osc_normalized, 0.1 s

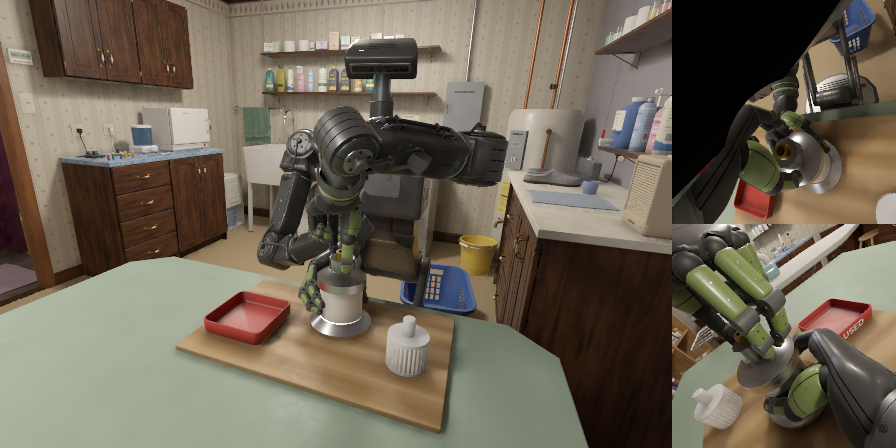R 509 75 53, 68 61 -41, 67 -74 0, 63, tips 16 9 124, 23 86 125, 7 88 125, -10 43 56, -22 42 51. L 509 74 129, 0 2 -100, 87 49 1, 51, tips 15 -14 124, 24 -80 126, 6 -80 125, -10 -40 66, -21 -39 60. Base. Camera 1017 256 355, -89 -34 -29, -36 93 2

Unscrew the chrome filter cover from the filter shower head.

[0.000, 0.000, 0.000, 0.000, 0.000, 0.000, 0.00, 0.000, 0.000, 0.000, 0.000, 0.000, 0.000, 0.000, 0.000, 0.000, 0.000, 0.000, 0.000, 0.000, 0.000, 0.000, 0.000, 0.000, 0.000, 0.000, 0.000, 0.000, 0.15, 0.000, 0.000, 0.000, 0.000, 0.000, 0.000, 0.000, 0.000, 0.000, 0.000, 0.000, 0.000, 0.000, 0.000, 0.000, 0.000, 0.000, 0.000]
